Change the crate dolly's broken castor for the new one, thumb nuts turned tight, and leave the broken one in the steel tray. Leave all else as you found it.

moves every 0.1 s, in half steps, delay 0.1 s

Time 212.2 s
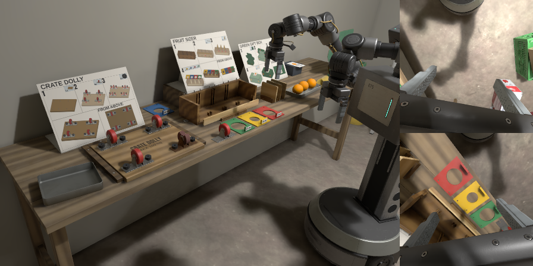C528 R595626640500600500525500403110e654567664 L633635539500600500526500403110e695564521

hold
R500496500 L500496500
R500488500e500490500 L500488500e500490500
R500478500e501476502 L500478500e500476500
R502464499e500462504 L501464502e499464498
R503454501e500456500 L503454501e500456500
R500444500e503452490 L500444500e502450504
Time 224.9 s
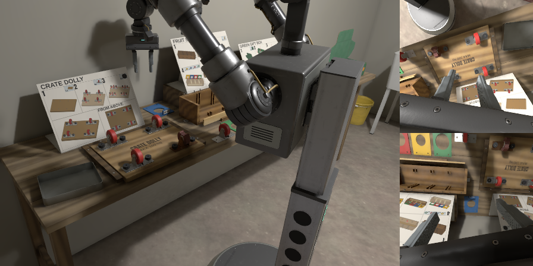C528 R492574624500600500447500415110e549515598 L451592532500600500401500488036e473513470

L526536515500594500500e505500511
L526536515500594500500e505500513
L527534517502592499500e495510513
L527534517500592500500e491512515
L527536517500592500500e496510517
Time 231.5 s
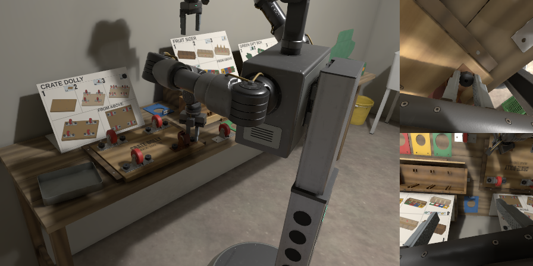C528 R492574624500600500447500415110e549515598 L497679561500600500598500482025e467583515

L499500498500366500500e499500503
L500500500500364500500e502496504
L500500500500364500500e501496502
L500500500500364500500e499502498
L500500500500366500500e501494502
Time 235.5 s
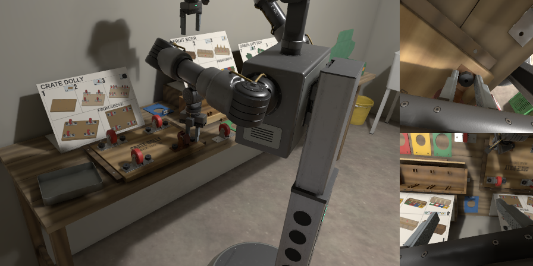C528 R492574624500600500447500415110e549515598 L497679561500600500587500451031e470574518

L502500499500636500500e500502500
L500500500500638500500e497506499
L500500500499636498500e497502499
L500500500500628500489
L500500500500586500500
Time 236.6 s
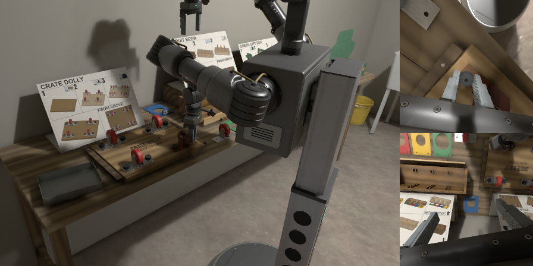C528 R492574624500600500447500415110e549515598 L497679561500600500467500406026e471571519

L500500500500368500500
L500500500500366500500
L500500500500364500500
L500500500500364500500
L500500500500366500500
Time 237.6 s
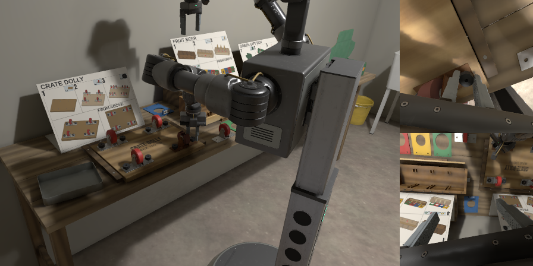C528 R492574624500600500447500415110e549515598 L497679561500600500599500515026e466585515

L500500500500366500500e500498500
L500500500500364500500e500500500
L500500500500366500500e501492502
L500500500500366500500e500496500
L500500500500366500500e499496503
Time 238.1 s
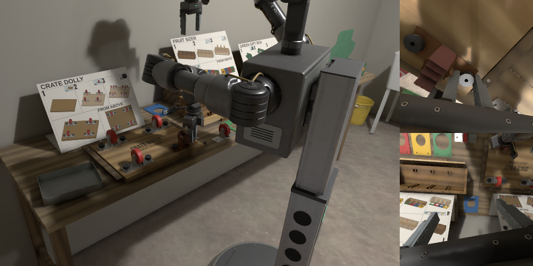C528 R492574624500600500447500415110e549515598 L497679561500600500519500598026e466584515

L500500500500366500500e499502498
L500500500500364500500e498502501
L500500500500364500500e498504501
L500500500500364500500e499498503
L500500500500364500500e499502498
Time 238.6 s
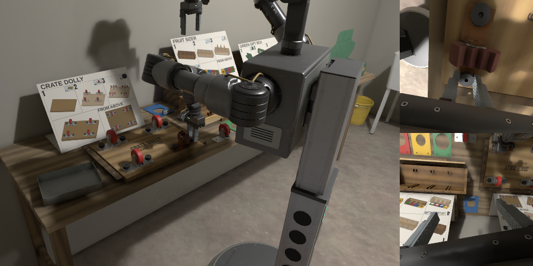C528 R492574624500600500447500415110e549515598 L497679561500600500428500570026e466584515

L500500500500364500500e499500503
L500500500500374500500
L500500500500408500500
L500500500500450500510
L500500500500482500505
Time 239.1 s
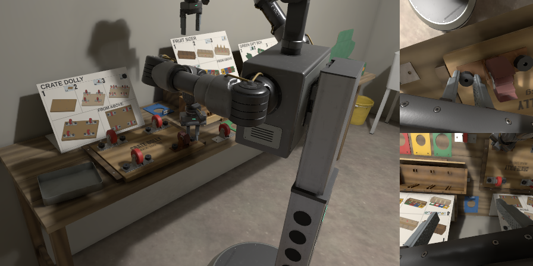C528 R492574624500600500447500415110e549515598 L497679561500600500403500475026e466586514

hold
hold
hold
hold
L500500500500508500500
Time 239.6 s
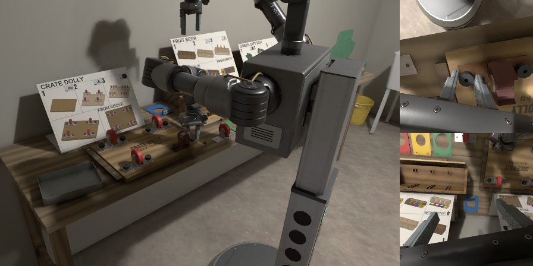C528 R492574624500600500447500415110e549515598 L497679561500600500405500467031e465587514

L502498499500550500500e503482507
L500498500500596500500
L500498500500628500500
L500500500500634500500e510466509
L502500499500636500500
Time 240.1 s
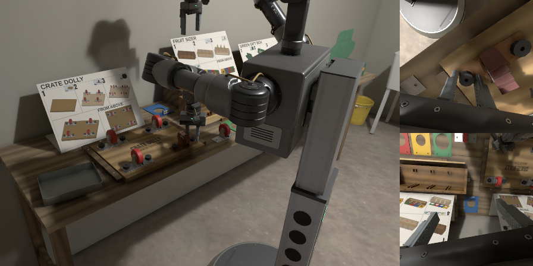C528 R492574624500600500447500415110e549515598 L497679561500600500402500518031e466583515

L500500500500634500500e513460510
L502500499500638500500
L500500500500636500500
L500500500500634500500e509480505
L500498500500634500500e503488501
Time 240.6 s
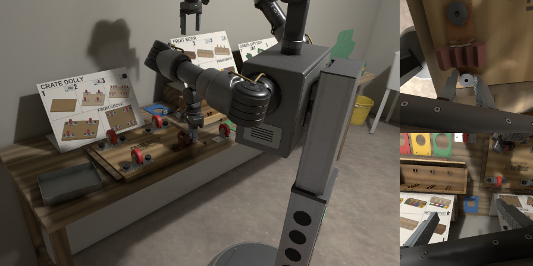C528 R492574624500600500447500415110e549515598 L497679561500600500474500597031e470575518

L499498498500636500500e500496500
L499500498500638500500e500504500
L500500500500636500500e500502500
L500500500500636500500e500504500
L500498500500634500500e500498500
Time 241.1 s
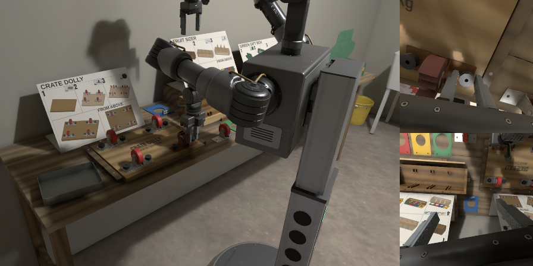C528 R492574624500600500447500415110e549515598 L497679560500600500576500565031e470574518

L500500500500636500500e500500500
L500500500500638500500e500498500
L500500500500636500500e500496500
L500500500500636500500e500502500
L500500500500636500500e500500500
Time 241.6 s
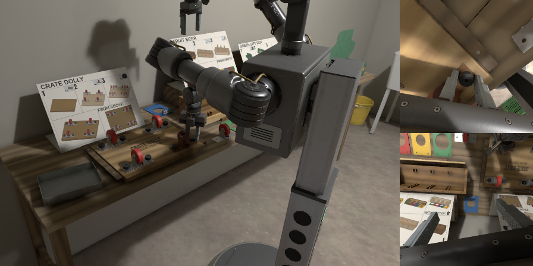C528 R492574624500600500447500415110e549515598 L497679561500600500592500461031e471573518

L500500500499636498500e500502500
L499500498499636498500e500500500
L502500499500636500500e500498500
L502500499500628500489
L500498500500586500500
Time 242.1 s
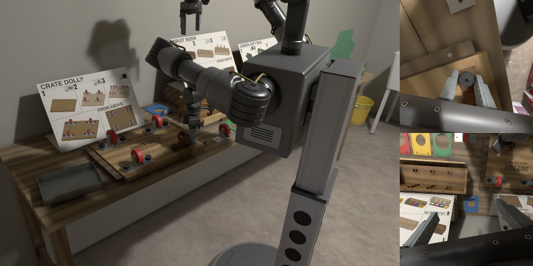C528 R492574624500600500447500415110e549515598 L497679560500600500505500400031e470573518

L500500500500540500500
L500500500500508500500
hold
hold
hold
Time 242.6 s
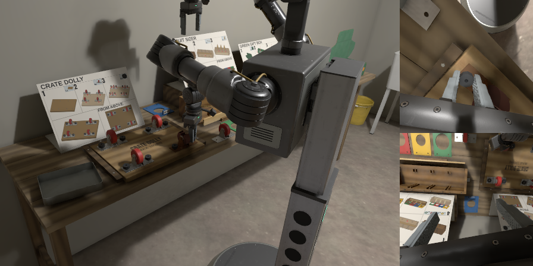C528 R492574624500600500447500415110e549515598 L497679560500600500467500406026e472571519

L500498500500450500500
L498498501500402500500
L498498501500370500500
L498498501500366500500
L500498500500364500500
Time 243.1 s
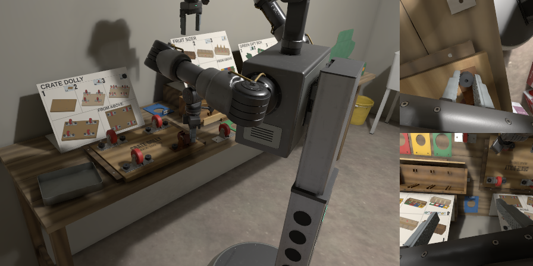C528 R492574624500600500447500415110e549515598 L497679561500600500528500404026e469575517

L500498500500366500500
L500498500500364500500
L500498500500366500500
L499498498500364500500e493518494
L499498498501364502500e497506499
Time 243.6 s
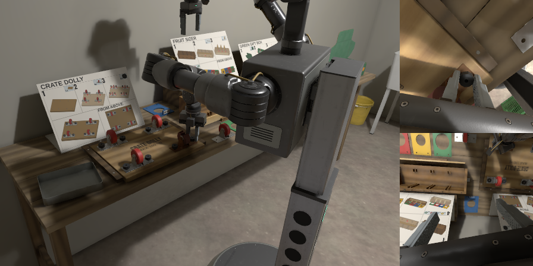C528 R492574624500600500447500415110e549515598 L497679561500600500598500482026e466584515

L500498500500366500500e499498503
L500498500500366500500e500498500
L500498500500366500500e502492504
L500498500500366500500e500498504
L500498500500364500500e499496503
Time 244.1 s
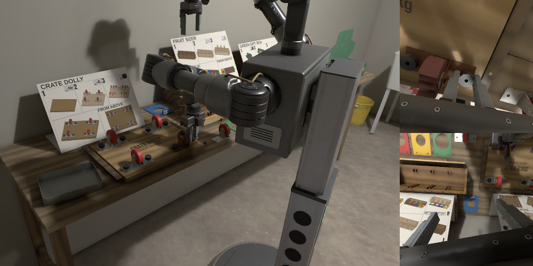C528 R491574624500600500447500415110e549515598 L497679561500600500560500580026e466584515

L500498500500364500500e498504501
L500498500500364500500e499498503
L500498500500364500500e499502503
L500498500500364500500e501492502
L500498500500364500500e499500503
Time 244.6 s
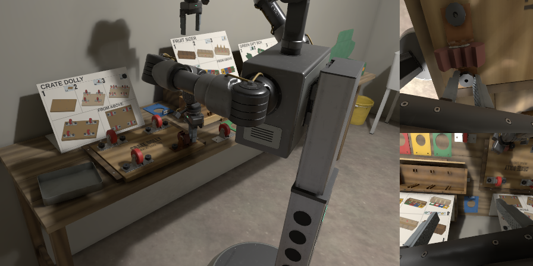C528 R492574624500600500447500415110e549515598 L497679560500600500455500589026e466585515

L500498500500364500500e499496503
L500498500500364500500e498504501
L500498500500366500500e499498503
L500498500500374500500e498506501
L500498500500408500500
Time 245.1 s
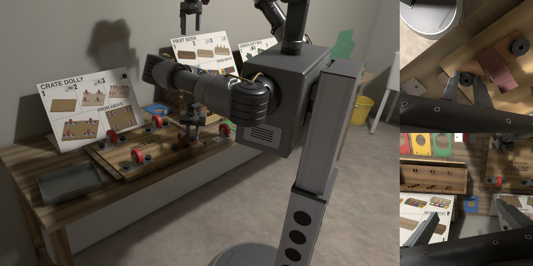C528 R492574624500600500447500415110e549515598 L497679560500600500400500500026e466585515

L500498500500450500510
L500498500500482500505
hold
hold
L500502500500508500500
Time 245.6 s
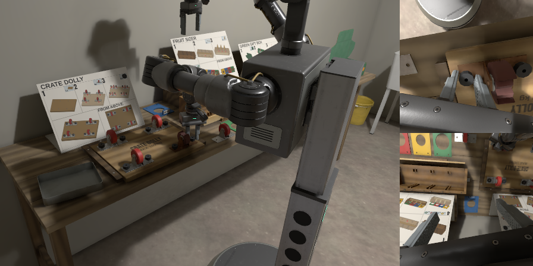C528 R492574624500600500447500415110e549515598 L497678561500600500406500467031e466586515

L500502500500550500500e504484505
L500500500500598500500
L502498499500630500500
L500498500500634500500e513464510
L500500500500636500500
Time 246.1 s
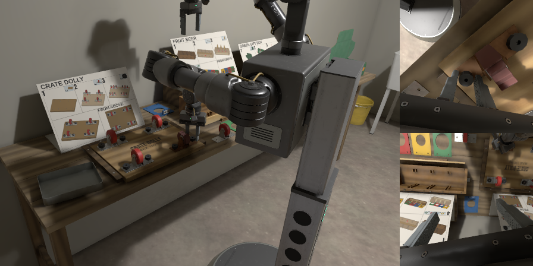C528 R492574624500600500447500415110e549515598 L497679561500600500404500529031e467582515

L500500500500636500500
L501500497500638500500e515462509
L499498498500634500500
L500498500500634500500e509482505
L500498500500636500500e500500500
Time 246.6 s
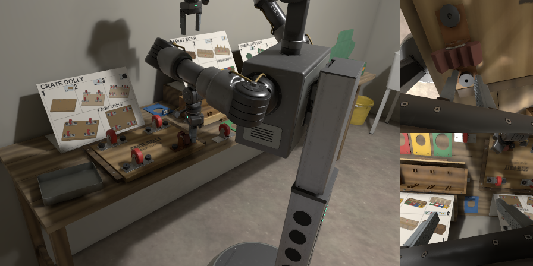C528 R492574624500600500447500415110e549515598 L497679560500600500484500599031e470573518

L500500500500638500500e500504500
L498500501500636500500e497504499
L500500500500636500500e500504500
L502500499500636500500e500500500
L500500500500636500500e500500500
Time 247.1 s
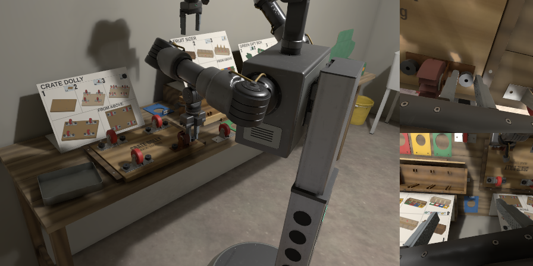C528 R492574624500600500447500415110e549515598 L497679561500600500582500557031e470573518

L500500500500636500500e500496500
L500500500500636500500e497504499
L499500498500636500500e500498500
L500500500500636500500e500500500
L500500500500636500500e500500500
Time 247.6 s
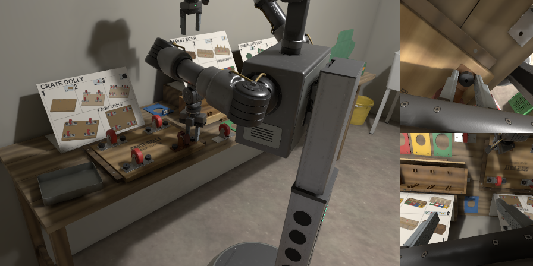C528 R492574624500600500447500415110e549515598 L497679561500600500587500451031e470573518

L502498499500636500500e500498500
L502500499500636500500e500500500
L500498500500636500500
L500500500500628500489
L500498500500586500500
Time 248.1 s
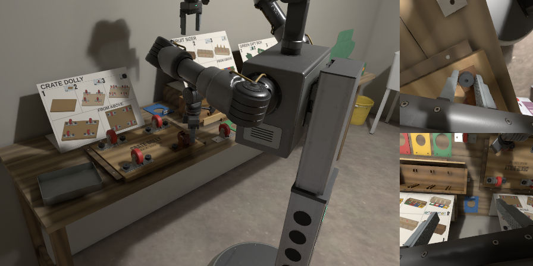C528 R492574624500600500447500415110e549515598 L497679561500600500484500401031e472571519

L500500500500538500500
hold
hold
hold
L502500499500452500500
L502500499500402500500
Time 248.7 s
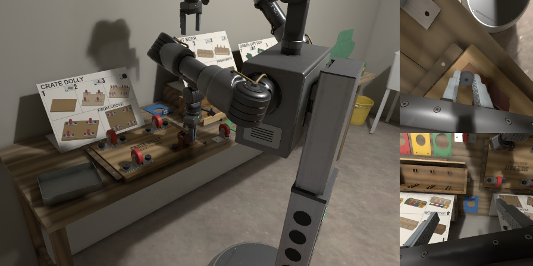C528 R492574624500600500447500415110e549515598 L497679561500600500469500405024e472570519

L502500499500370500500
L502500499500366500500
L502500499500364500500
L502500499500364500500
L502500499500364500500
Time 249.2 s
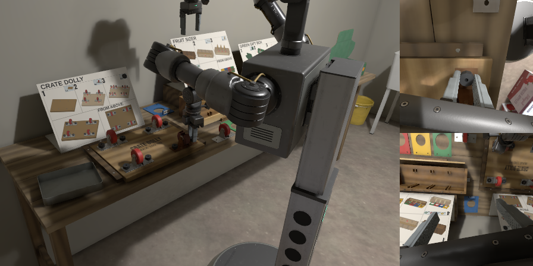C528 R491574624500600500447500415110e549515598 L497678560500600500558500418024e469577517

L501500502500366500500
L501500502500366500500e493528494
L501500502500364500500e497516497
L500500500500364500500e497502499
L500500500500364500500e498500496
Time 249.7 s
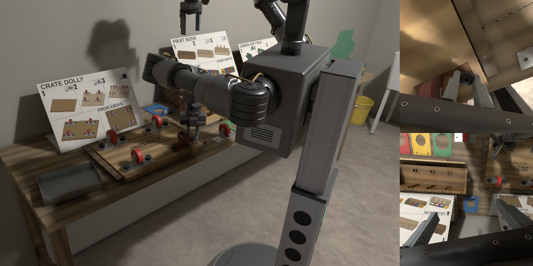C528 R492574624500600500447500415110e549515598 L497678560500600499599500515024e466584515

L500500500500366500500e498500496
L500500500500366500500e497502499
L500500500501364502500e501500502
L500500500501366502500e501498502
L500500500500366500500e500494500
